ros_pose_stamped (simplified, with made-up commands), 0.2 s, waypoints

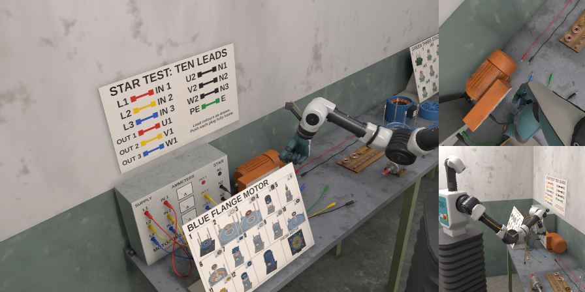R 587 -312 184, 57 52 -64, -12 -71 -69, 11, tips 18 29 106, 18 66 108, 6 43 74, -10 40 66, -21 39 59. Base. Camera 341 872 1004, 32 -79 -52, -94 -32 -9
pose: {position: {x: 0.5867, y: -0.3122, z: 0.1842}, orientation: {x: -0.889, y: 0.167, z: -0.254, w: 0.342}}
gripper: {position: 0.0111}
thumb: {thumb_x: 0.0177, thumb_y: 0.0286, thumb_z: 0.1061}
index: {index_x: 0.0179, index_y: 0.0660, index_z: 0.1075}
middle: {middle_x: 0.0063, middle_y: 0.0434, middle_z: 0.0742}
ring: {ring_x: -0.0096, ring_y: 0.0399, ring_z: 0.0660}
little: {little_x: -0.0209, little_y: 0.0389, little_z: 0.0595}
base: {forward: 0.0000, left: 0.0000, turn_left: 0.000}

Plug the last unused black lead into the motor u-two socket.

pose: {position: {x: 0.5834, y: -0.3176, z: 0.1840}, orientation: {x: -0.888, y: 0.168, z: -0.254, w: 0.344}}
gripper: {position: 0.0113}
thumb: {thumb_x: 0.0178, thumb_y: 0.0283, thumb_z: 0.1068}
index: {index_x: 0.0179, index_y: 0.0656, index_z: 0.1074}
middle: {middle_x: 0.0063, middle_y: 0.0433, middle_z: 0.0737}
ring: {ring_x: -0.0097, ring_y: 0.0400, ring_z: 0.0660}
little: {little_x: -0.0207, little_y: 0.0388, little_z: 0.0595}
